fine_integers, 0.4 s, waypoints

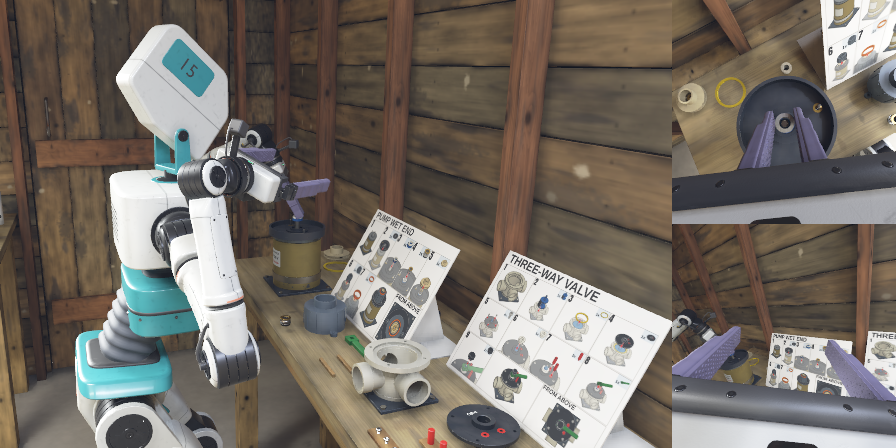R 250 -337 463, 82 56 -7, 51 -79 -33, 128. L 473 223 231, 42 -18 -89, -39 -92 0, 29. Base. Camera -159 -1420 656, 40 88 -25, 91 -41 2
25014,-33652,46276,-19173,-2515,-16085,12800,47256,22253,23097,29057,-5832,7063,2871,0,0,0

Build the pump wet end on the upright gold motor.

25017,-33662,46270,-19172,-2513,-16084,12800,47231,22310,22053,29070,-5834,7058,1909,1,0,0
